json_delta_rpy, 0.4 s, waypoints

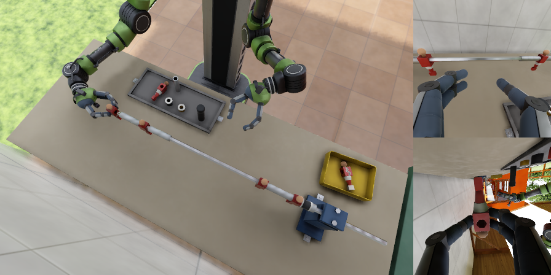R 648 -155 126, 0 100 0, -100 0 -1, 21, tips 0 -21 145, 12 18 146, -12 17 147. L 498 311 179, 92 -19 -34, -20 -98 0, 51, tips 0 35 145, 12 -34 147, -12 -34 147. Base. Camera 838 361 889, -31 -16 -94, -45 89 -1

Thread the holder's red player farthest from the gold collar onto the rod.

{"right": {"position": {"x": 1.0, "y": 36.4, "z": -0.3}, "rotation": {"roll": -0.5, "pitch": -0.8, "yaw": 1.4}, "grip": 0.05, "thumb": {"thumb_x": 0.0, "thumb_y": 16.4, "thumb_z": -6.4}, "index": {"index_x": 0.0, "index_y": -12.9, "index_z": -4.9}, "middle": {"middle_x": 0.0, "middle_y": -16.0, "middle_z": -6.0}}, "left": {"position": {"x": 0.1, "y": 0.3, "z": -0.1}, "thumb": {"thumb_x": 0.0, "thumb_y": 0.1, "thumb_z": -0.1}, "index": {"index_x": 0.0, "index_y": -0.7, "index_z": -0.1}, "middle": {"middle_x": 0.0, "middle_y": 0.0, "middle_z": -0.1}}}
